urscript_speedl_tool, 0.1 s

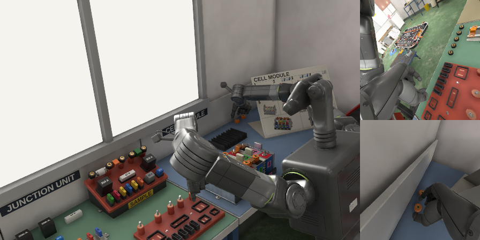R 224 824 1824, -31 91 28, 68 0 73, 22, tips 15 21 124, 15 72 125, 6 44 74, -10 40 66, -21 39 59. L -19 719 1012, 0 100 0, -17 0 99, 20, tips 15 -22 124, 15 -71 126, 7 -43 74, -10 -40 66, -22 -39 59. Base. Camera 1724, -3 41 91, 100 8 0

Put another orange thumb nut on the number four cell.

speedl(in_tool([-0.031, 0.027, 0.043, 0.00, 0.00, 0.00]), a=5) # right
rq_move(198) # right
set_thumb([0.000, 0.000, 0.000]) # right
set_index([0.000, 0.000, 0.000]) # right
set_middle([0.000, 0.000, 0.000]) # right
set_ring([0.000, 0.000, 0.000]) # right
set_little([0.000, 0.000, 0.000]) # right
speedl(in_tool([0.000, 0.000, 0.000, 0.00, 0.00, 0.00]), a=5) # left
rq_move(201) # left
set_thumb([0.000, 0.000, 0.000]) # left
set_index([0.000, 0.000, 0.000]) # left
set_middle([0.000, 0.000, 0.000]) # left
set_ring([0.000, 0.000, 0.000]) # left
set_little([0.000, 0.000, 0.000]) # left
set_base([0.000, 0.000, 0.00])
